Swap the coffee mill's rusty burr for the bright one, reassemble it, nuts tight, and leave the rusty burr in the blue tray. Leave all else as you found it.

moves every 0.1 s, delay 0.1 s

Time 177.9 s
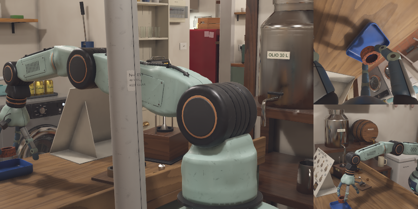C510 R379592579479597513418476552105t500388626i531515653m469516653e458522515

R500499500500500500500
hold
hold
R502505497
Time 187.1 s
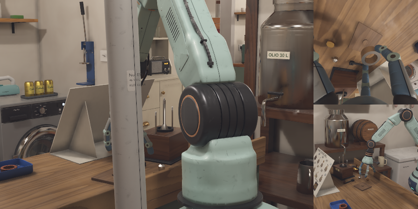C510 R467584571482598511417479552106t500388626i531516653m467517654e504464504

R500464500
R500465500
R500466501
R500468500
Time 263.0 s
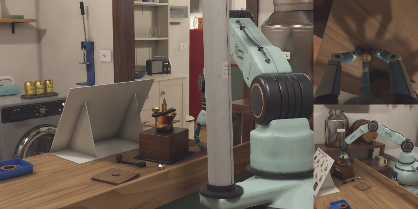C510 R545610649500600500438500421024t500481647i518511647m483510647e555497579

Rt500509496i489493494m511494494
Rt500512496i486491493m514492493
R500497500t500508497i489493495m511494495
R500494500t500506497i491495496m508495496
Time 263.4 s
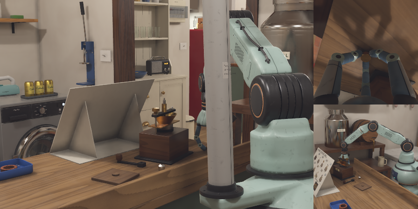C510 R545610649500600500438500421020t500482646i516509645m485509645e555497579

R500492500
R500493500
Rm508496496
hold
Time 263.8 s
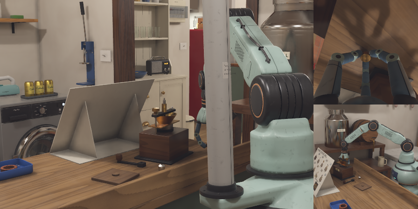C510 R545608649500600500438500421020t500482646i516509646m485508645e556495578

hold
R499493500500499500500
R497484500500498500500
R491477499500494500500
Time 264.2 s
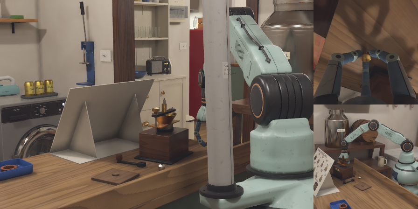C510 R545605649500600500439500421020t500482645i516509646m485509645e556495578

R485472499500490500500
R482466499500488500500
R480462499500486500500
R479461499499485500500
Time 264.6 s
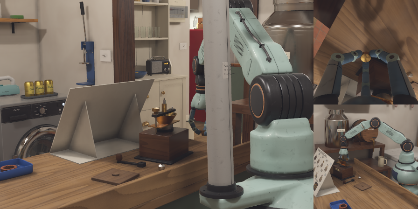C510 R539592649500600500452500412020t500482645i516509646m485509645e553489574

R478461499499485500500
R479461499500486500500
R479460499500485500500
R479460499500485500500
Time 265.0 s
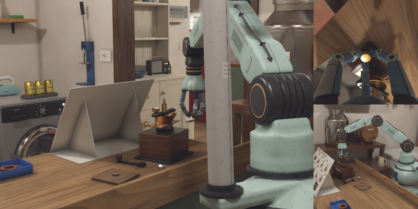C510 R529575648500600500473500404020t500482645i516509646m485509645e550483569

R478461498499486500500
R479462499499486500500
R480464499500486500500t500507497i490495495m509496496
R482470499500488500500i491495496m508496497
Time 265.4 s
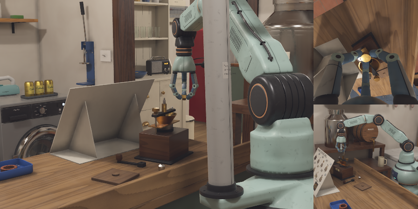C510 R520558647500600500495500400020t500482645i516509646m485509645e547481566

R483477499500490500500
R482490499499492500500i490494495m509495495
R482499499499493500500i491495496m508496496
R488507500500496500500
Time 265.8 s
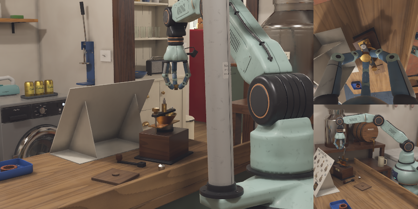C510 R512550647500600500509500400020t500482645i516509646m485509645e543482566

R496510500
R500507500
hold
hold
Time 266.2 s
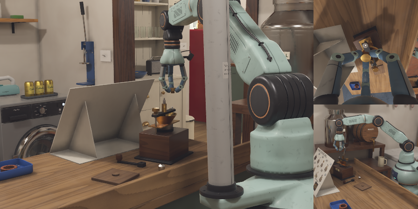C510 R510553647500600500512500401020t500482645i516510646m485509646e542483566

hold
R499507501
R498514501
R498519501
R499521501
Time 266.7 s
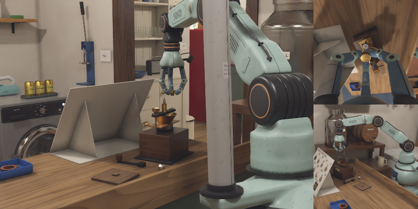C510 R510556647500600500511500401020t500482645i516510646m485509646e541484567

R500521500
R500517500
R500512500
R500508500
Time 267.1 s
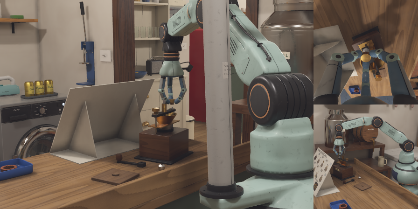C510 R509565647500600500511500401020t500482645i516510646m485509646e541486568

hold
R499502500
Ri489494495m509495496
Ri488493494m509495495
R499500500500503501500t500508497i486492493m511493494
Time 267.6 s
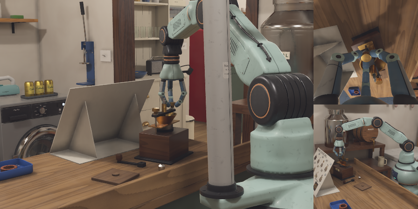C510 R510567647500600500511500401020t500482645i516510646m486509645e541486568

R499500500500524501500t500509497i485492492m512493494
R499500501500547500500t500509496
R499500500500557500500
R499501500500560501500
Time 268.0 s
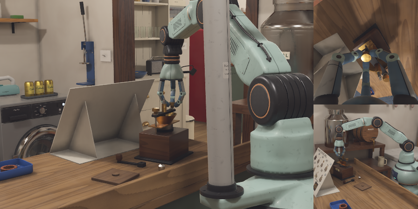C510 R510567647500600500476500403019t500483646i517510646m486509645e541486568

R499501500500561501500
R499500500500560500500
R499500500500559500500
R499500499500560501500
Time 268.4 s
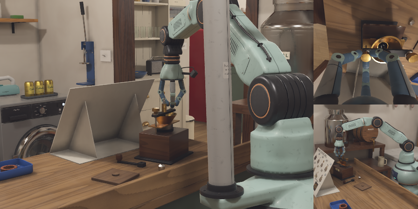C510 R510567647500600500410500457019t500482646i516509646m486508645e541486568

R499500499500560501500
R499500500500559501500
R499500500500560501500
R498500499500560501500
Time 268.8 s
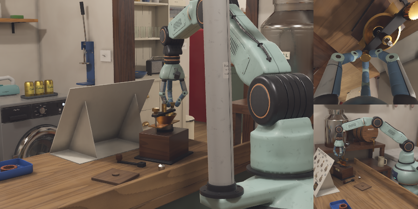C510 R510567648500600500410500544019t500482646i516509646m485508646e541486568

R498500499500560501500
R498500500500560501500
R498500500500560501500
R498500500500560501500
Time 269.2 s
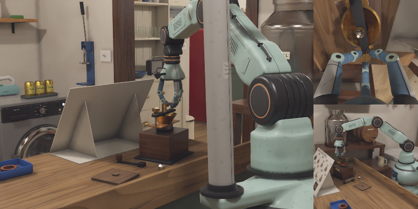C510 R510567647500600500477500597019t500482646i515509646m485508646e541486568

R498500500500560501500
R498500500500559501500i488493493m514495493
R498500500500560500500
R498500500500560500500
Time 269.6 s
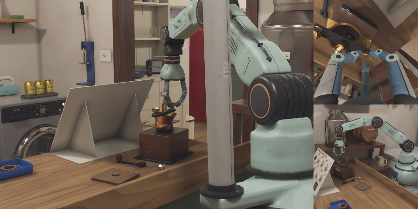C510 R510567647499600500562500579019t500482645i515510646m485509646e541486568

R499500501501560501500
R499500501501559501500i487491493m514493493
R499500501500560500500
R499500501500560500500
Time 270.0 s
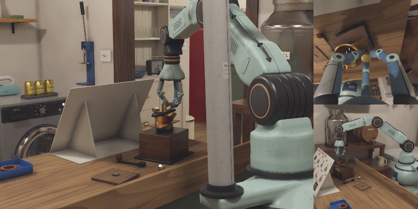C510 R510567647499600500600501502019t500483645i516510646m485510646e541486568

R499500501501560500500
R500500501501556501500i486492492m513492493
R500499500500535501500
R500498500500513500500
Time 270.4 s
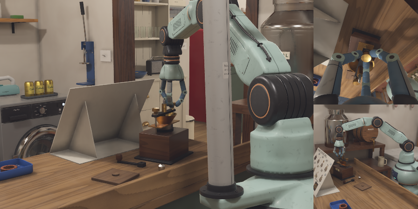C510 R510567647500600500566501425019t500483645i516510646m486510646e541486568

hold
hold
R500499501500498500500t500506497i489494494m509495495
R500500501500493500500t500502499i496498498m503498498
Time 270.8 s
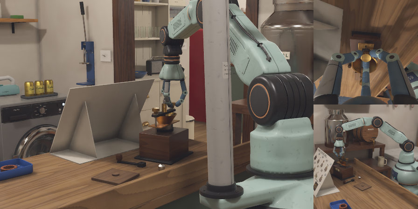C510 R510567647500600500557500418019t500483645i516510646m486509646e541486568

R500500500500475500500t500499500i501500500m499500500
R500500500500455500500t500497500i503501500m498502500
R500501500500445499500t500497500m498502500
R500501500500444499500i502500500
